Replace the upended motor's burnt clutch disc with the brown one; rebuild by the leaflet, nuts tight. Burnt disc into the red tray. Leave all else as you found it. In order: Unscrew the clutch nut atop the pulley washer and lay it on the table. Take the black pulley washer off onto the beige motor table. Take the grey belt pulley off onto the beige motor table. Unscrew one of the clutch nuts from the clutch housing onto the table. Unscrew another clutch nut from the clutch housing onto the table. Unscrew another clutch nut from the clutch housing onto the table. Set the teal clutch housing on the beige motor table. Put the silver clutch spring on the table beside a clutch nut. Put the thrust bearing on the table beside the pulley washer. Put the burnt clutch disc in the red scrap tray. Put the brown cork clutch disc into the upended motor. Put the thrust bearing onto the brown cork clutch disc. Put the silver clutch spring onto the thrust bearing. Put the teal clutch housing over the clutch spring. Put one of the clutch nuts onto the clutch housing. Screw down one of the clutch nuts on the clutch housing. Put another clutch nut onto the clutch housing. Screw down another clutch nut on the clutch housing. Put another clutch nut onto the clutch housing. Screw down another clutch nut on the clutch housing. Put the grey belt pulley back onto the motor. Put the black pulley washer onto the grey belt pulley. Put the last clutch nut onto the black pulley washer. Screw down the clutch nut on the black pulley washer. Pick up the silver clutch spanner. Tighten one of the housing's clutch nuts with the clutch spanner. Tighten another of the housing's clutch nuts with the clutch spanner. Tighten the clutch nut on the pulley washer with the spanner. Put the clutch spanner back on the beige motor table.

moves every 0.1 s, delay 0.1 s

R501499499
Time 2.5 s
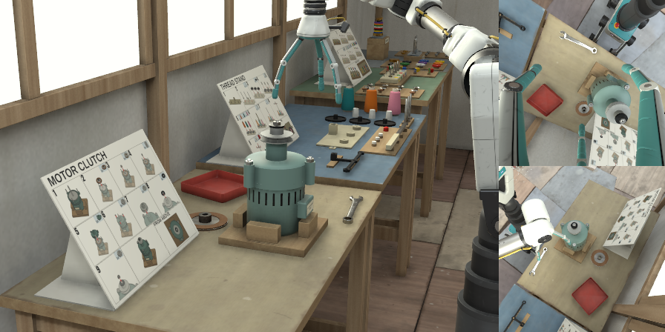C517 R540594700500600500464500407175t500404700i583548700m417548700e610536752

Rt500506500i495497500m505497500
Rt500512500i490494500m510494500
Rt500512500i490494500m510494500
Rt500511500i491495500m509495500
Rt500511500i490495500m510495500
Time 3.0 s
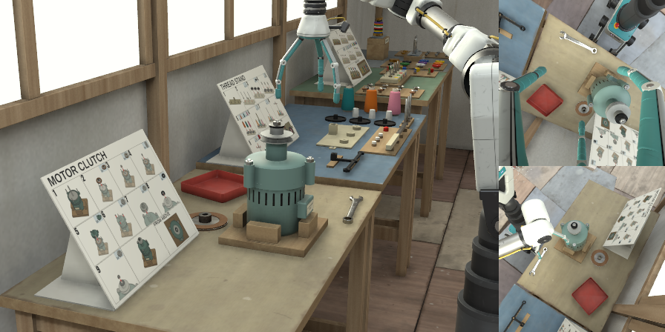C517 R540594700500600500464500407161t500413700i575543700m425543700e610536752

Rt500511500i491495500m509495500
Rt500511500i491495500m509495500
Rt500511500i491494500m509494500
Rt500511500i491494500m509494500
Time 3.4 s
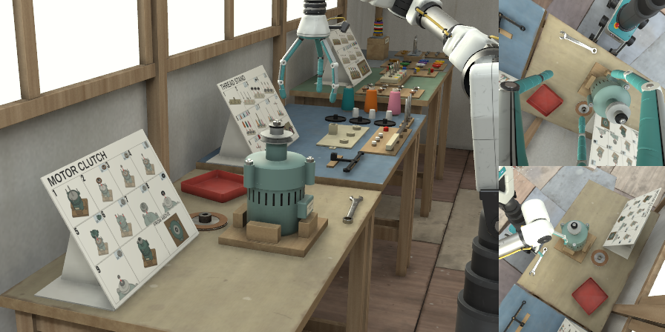C517 R540594700500600500464500407130t500429700i562536700m438536700e610536752

R501499498t500511500i490494500m510494500
R501499497t500511500i490495500m510495500
Rt500511500i490495500m510495500
R501499497t500512500i490494500m510494500
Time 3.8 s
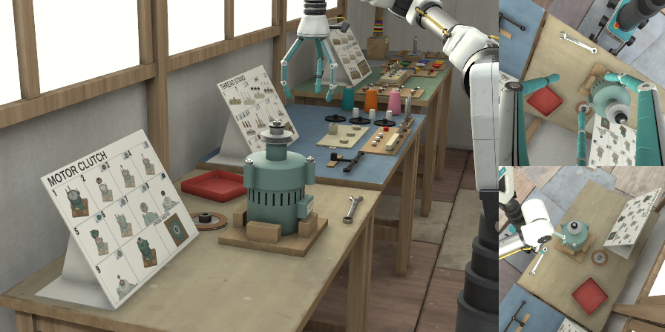C517 R540594700500600500464500407101t500444700i550529700m450529700e610536752

Rt500512500i490494500m510494500
Rt500512500i490494500m510494500
Rt500512500i490494500m510494500
Rt500512500i489494500m511494500
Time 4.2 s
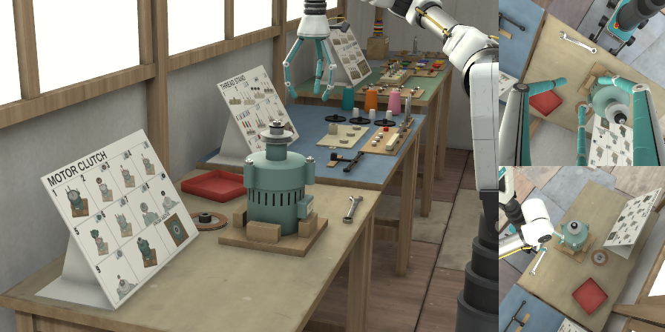C517 R540593700500600500464500407071t500460700i537521700m463522700e610535752

Rt500513500i489494500m511494500
R501495498t500513500i489494500m511494500
R501489498t500506500i490494500m510494500e499501502
R502480498501500501500t500504500i495497500m505497500e499497501
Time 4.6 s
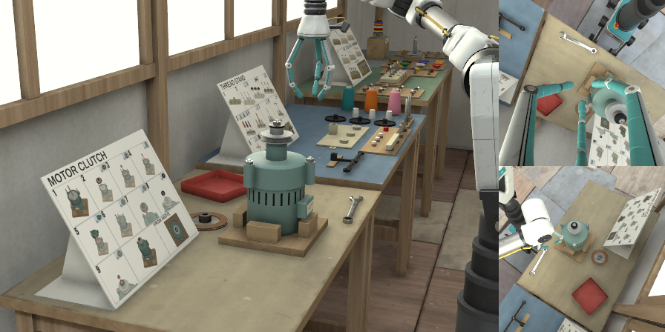C517 R540593700500600500464500407039t500477700i524514700m476514700e610535752

R502474498t500503499i498499499m502499499e499493500
R502472498t500501500i498499500m502499500e499490499
R500472499500500500500e500486498
R500475499e501485499
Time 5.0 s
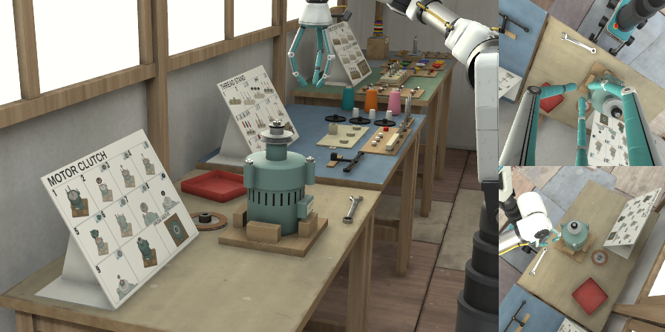C517 R541585700499600500464500407028t500481699i518511699m482511699e609533752

R501475499e501483498
R501476499e501483499
R500474498e501482498
R500477498e501483499
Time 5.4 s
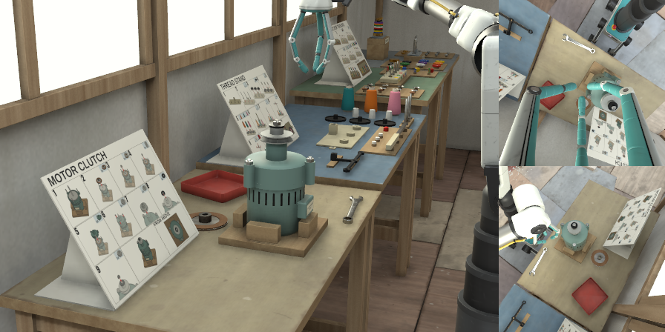C517 R540576700499600500464500407026t500480700i517510700m483510700e610526751

R500476498e500482499
R500475499e500482499
R500473499e500481499
R500473499e500481499
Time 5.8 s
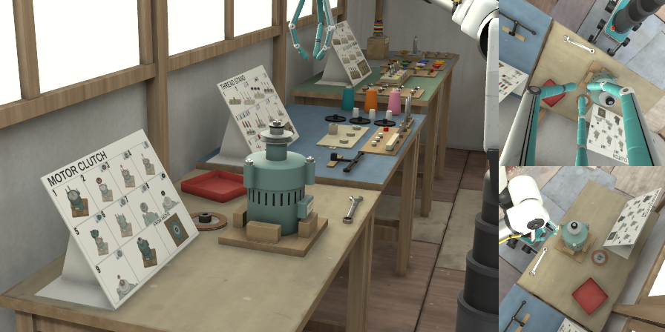C517 R540568700499600500464500407026t500480700i517510700m483510700e609519750

R500474499e499483499
R501477499e499485500
R500482499e499487501
R500489498e498494501
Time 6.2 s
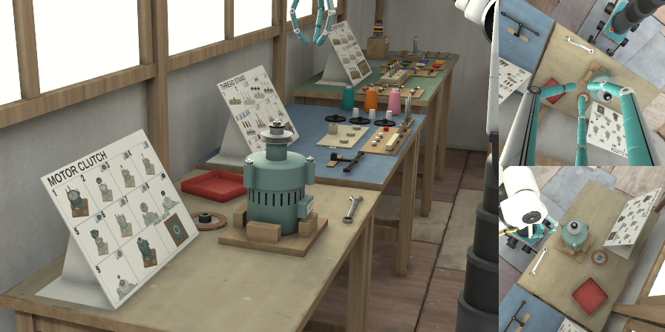C517 R540558700499600500464500407026t500480700i517510700m483510700e609513749

R500495498500500499500e498501501
hold
hold
hold
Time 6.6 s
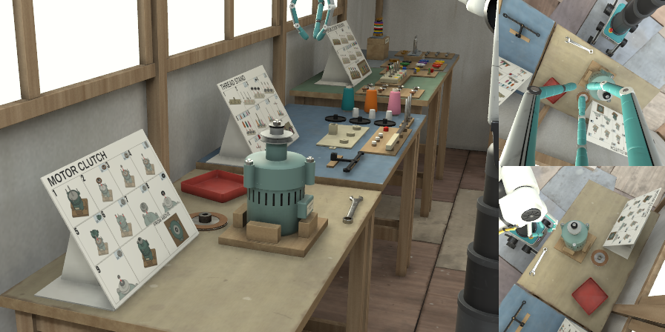C517 R540556700500600500464500407026t500480700i517510700m483510700e608511749

hold
B501503501
B504513503
R500499497 B509528506
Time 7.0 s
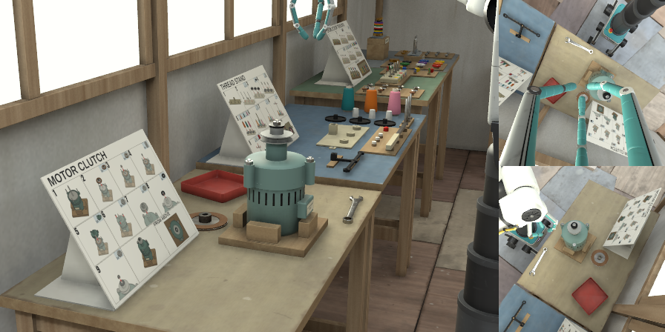C517 R540556700500600500464500407026t500480700i517510700m483510700e607511749

B513541509
R496498489501500500500 B515550511
B517555512
B517556513
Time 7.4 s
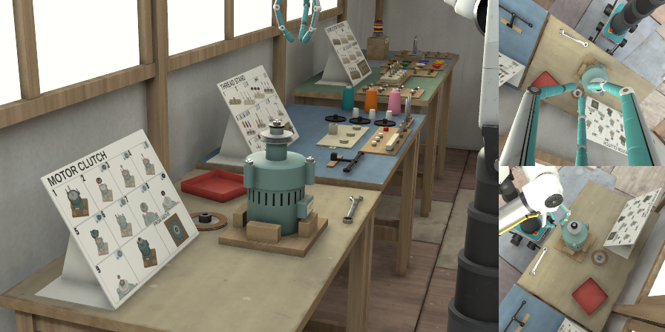C517 R528556685500600500467500406026t500480700i517510700m483510700e592511734

B516551512
B513542510
B510530507
B506517504
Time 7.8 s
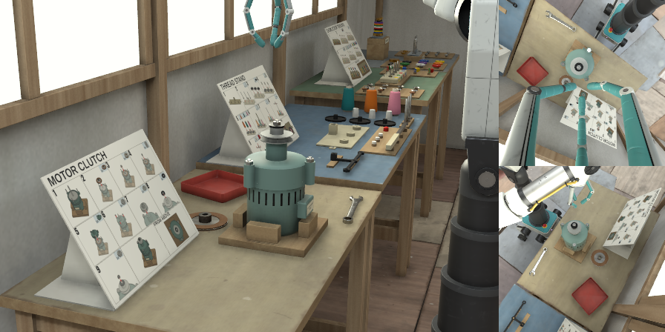C517 R510555659500600501470501405026t500480700i517510700m483510700e575511714

hold
hold
hold
hold
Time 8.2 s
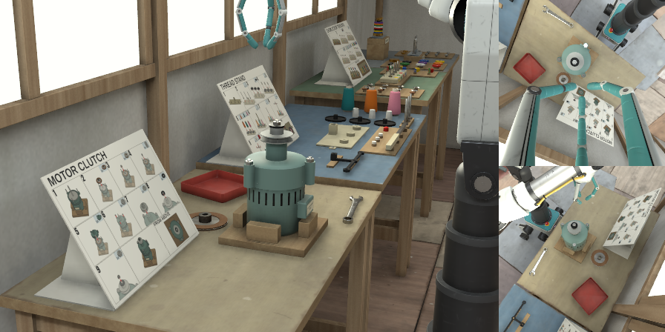C517 R507555656500600500471500404026t500480700i517510700m483510700e573512712

hold
hold
hold
hold
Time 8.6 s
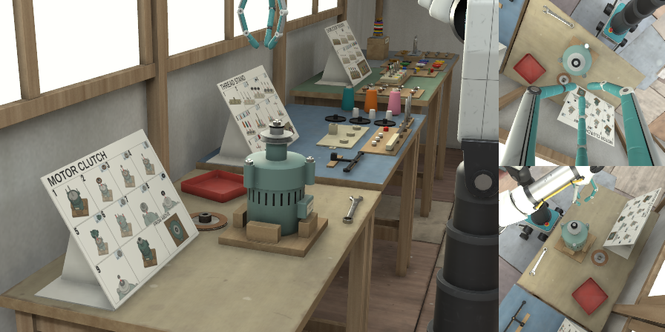C517 R508556657500600500471500404026t500480700i517510700m483510700e572511711

hold
hold
hold
R501500499e505495502
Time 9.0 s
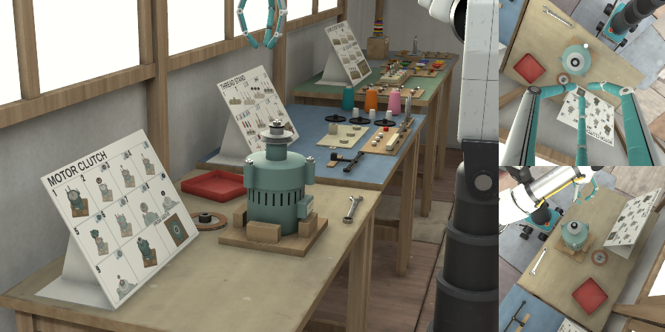C517 R508555657500600500471500404026t500480700i517510700m483510700e572511711

R503507500e508495504
R505515502500501500500e513494507
R508527506500502500500e517500511
R510538509500502500500e518509514
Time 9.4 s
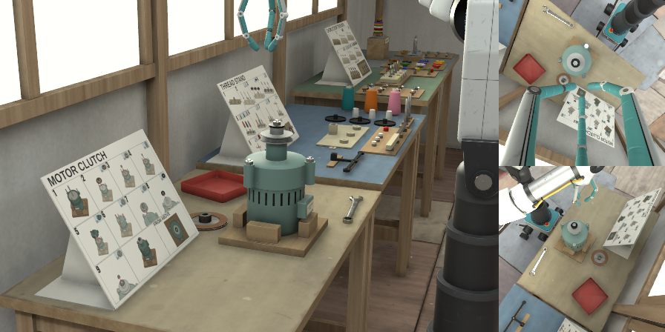C517 R508558657500600500470500405026t500480700i517510700m483510700e574510712

R512546512500503500500e520517517
R513550513e520524518
R513552513500503500500e519526517
R513553512500503500500e518526515
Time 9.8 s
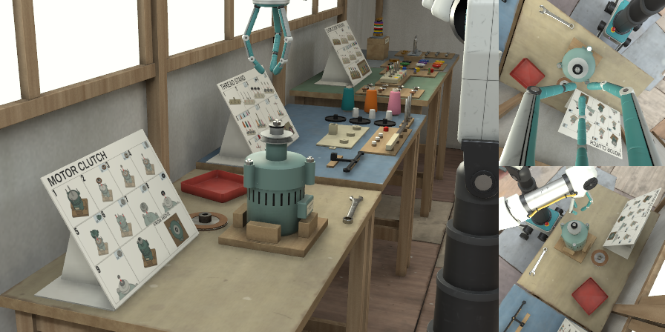C517 R512573662500600500467500405026t500480700i517510700m483510700e580514716

R511550509
R508544506
R505534503500501500500
R502525500
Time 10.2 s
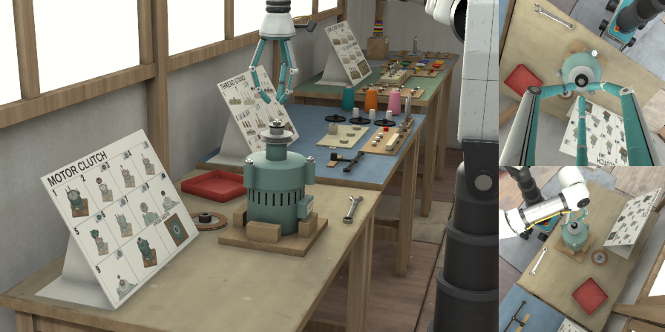C517 R516589665500600500465500406026t500480700i517510700m483510700e585522720

R501514498
hold
hold
hold
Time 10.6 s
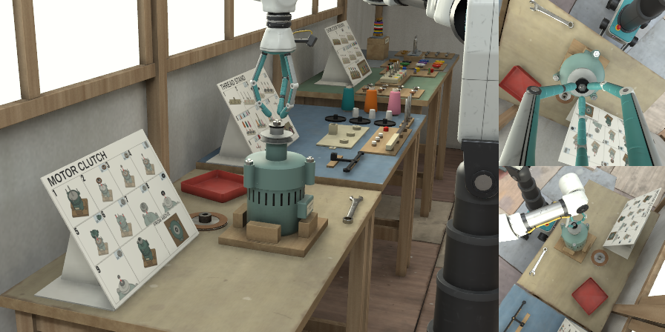C517 R516598666500600500464500407026t500480700i517510700m483510700e586525721

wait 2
R501503498
R500508498
R500512498
R500511498
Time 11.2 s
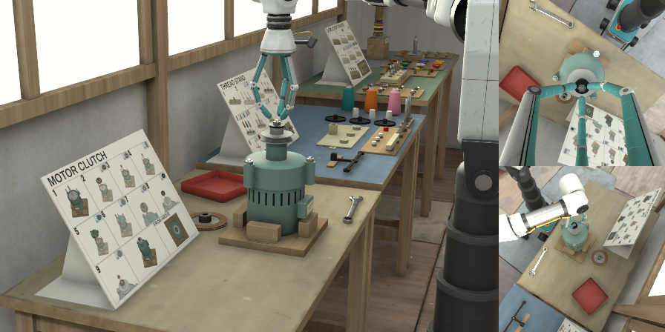C517 R516599666500600500464500407026t500480700i517510700m483510700e585525721

R501507499
R501503499
hold
hold
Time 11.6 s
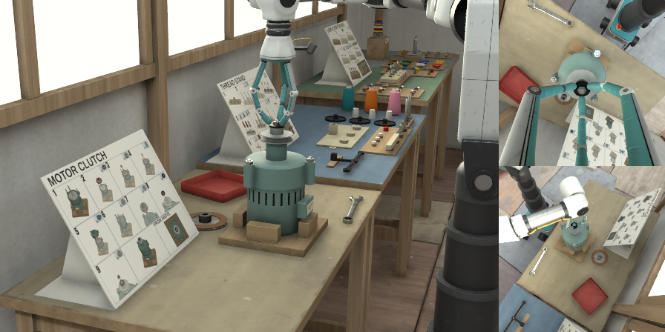C517 R516603666500600500464500407026t500480700i517510700m483510700e585527721

hold
Rt500506500i495497500m505497500
hold
Rt500506500i495497500m505497500
Rt500506500i495497500m505497500
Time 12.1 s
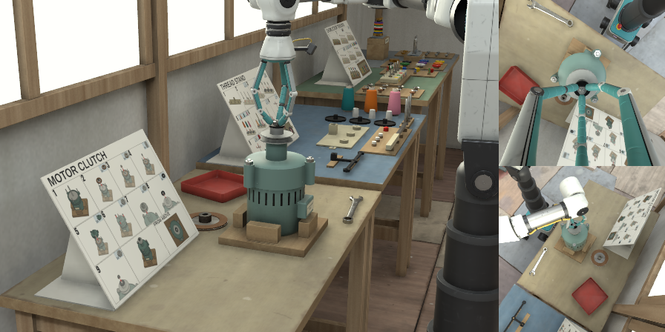C517 R516603666500600500464500407016t500486700i513507700m488507700e585527721

Rt500501500i499499500m505497500
Rt500504498i495497498m505497498
Rt500508496i489494495m510494495
Rt500509497i488493495m510494495
hold
Ri490494496
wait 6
R500499498500495500500
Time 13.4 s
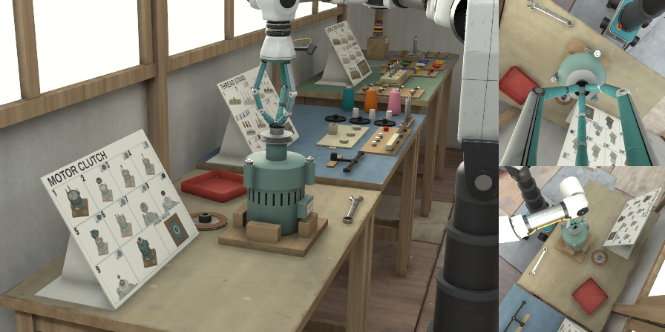C517 R516603666500600500464500407013t500488699i511507700m489506700e585527721

R500499498500486500500
R501498498500468500500
R501498498500452500500e502501501
R500499498500441501500
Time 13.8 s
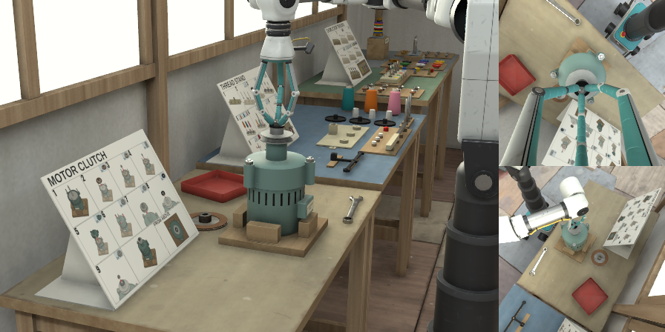C517 R516603666500600500488500401013t500487700i511507700m489505700e585527721

R500499498500437501500i491492496m511496496
R501499498500436501500e503501501
R501499498500435500500t500509497i489492496m512495496
R500499498500435500500t500510497i487491495m513494495
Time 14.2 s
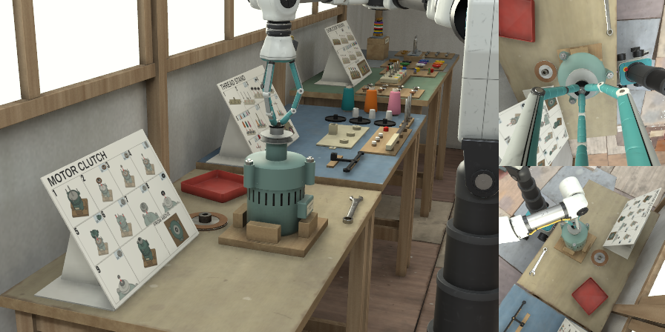C517 R516603666500600500560500420013t500488699i511507700m489506699e585528721

R500499498500435500500t500511496i486491494m515493494
R501499498500436500500e502502501
R501499498500436500500i486490494
R501499498500436500500
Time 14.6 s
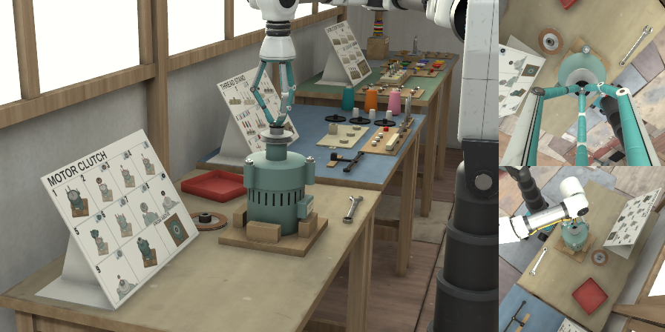C517 R516603666500600500599500486012t500488699i511507700m490506699e585528721

R501499499500435501500
R501499499500435501500e502501502
R501499499500435501500
R500499499500436500500
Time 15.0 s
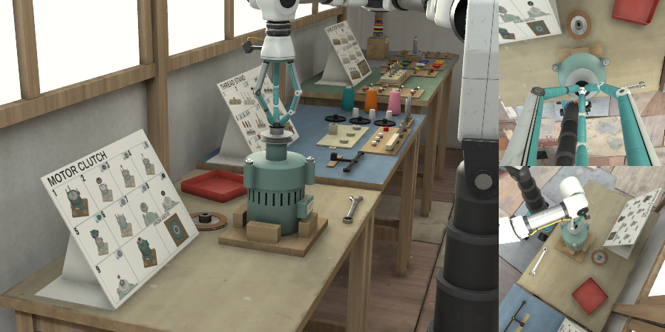C517 R516603666500600500579500561012t500488699i511507700m489506699e585529721

R500499499500436500500
R500499499500436500500
R500499499500435500500e502500502
R500499499500435500500
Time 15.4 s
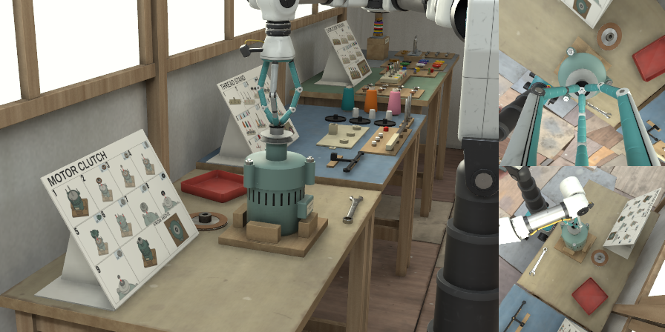C517 R516603666500600500522500598012t500488699i511507700m489506699e585530721

R500499498500436501500
R500499498500436501500
R500499498500436500500e503500502
R500499498500435500500
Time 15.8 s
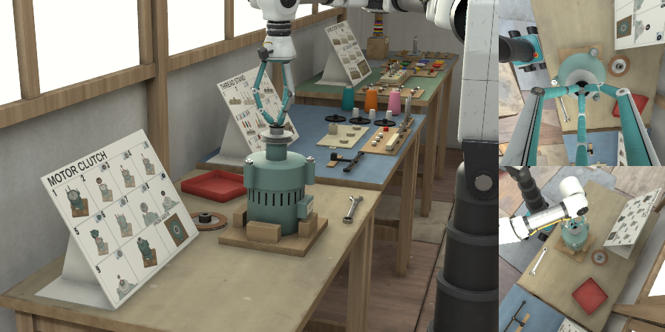C517 R516603666500600500438500579012t500488699i510507699m489506699e585530721

R500499498500435500500
R500499498500435500500
R500499498500439500500
R500499498500458500500
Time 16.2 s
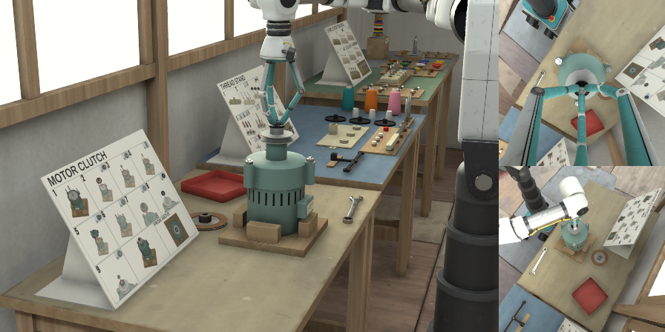C517 R516603666500600500401500511012t500488699i510506699m489506699e585530721

R500499498500479500500
hold
hold
hold
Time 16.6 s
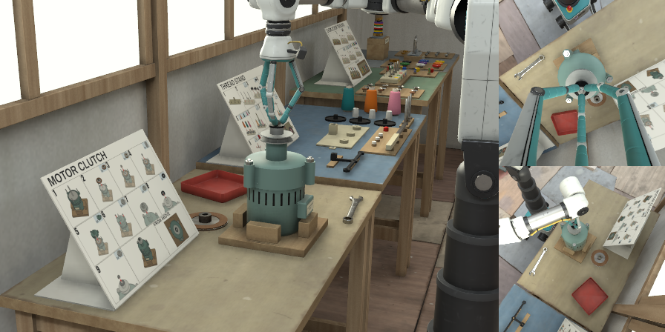C517 R516603666500600500401500483012t500487699i510506699m489506699e585531721

R501499498500502500500t500508498i490493496m512496496
R501499498500506500500t500503499i497498499m504499499
R501499498500515500500t500499500i501500500m499500500e504497502
R501500498500526500500t500499500i501501500m499500500
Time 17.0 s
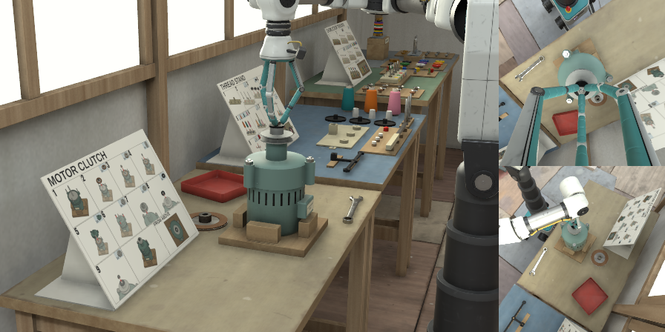C517 R516603666500600500401500487013t500487699i511506700m488506700e585531721

R500500498500540500500t500498500i501501500m499501500
R501500499501552500500t500498500i502502500m498501500
R501499499501560500500t500495500i505503500m495502500
R501499499500563500500t500495500m495502500e503498502
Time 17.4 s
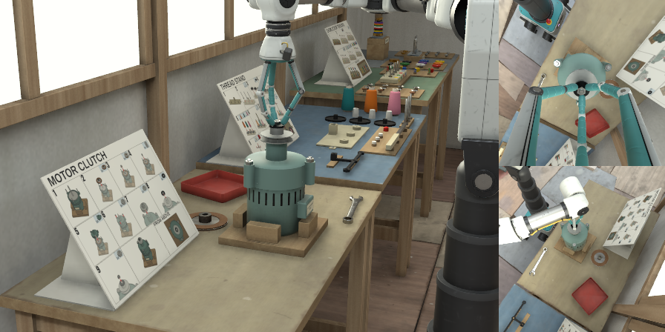C517 R516603666500600500407500537019t500484700i513508700m486508700e585530721

R501499498500564501500t500497500
R500499499500564500500m500501500
R501499499500564500500
R501499499500563500500
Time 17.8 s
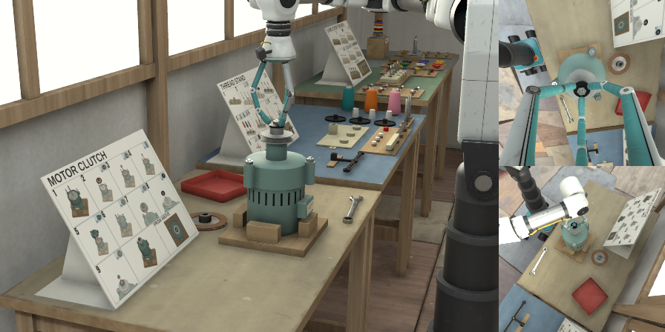C517 R516603666500600500460500592028t500480700i517510700m482510700e585529721

R501499499500563500500e503499502
R501499499500563500500
R501499498500564500500
R501499498500564500500e502499502
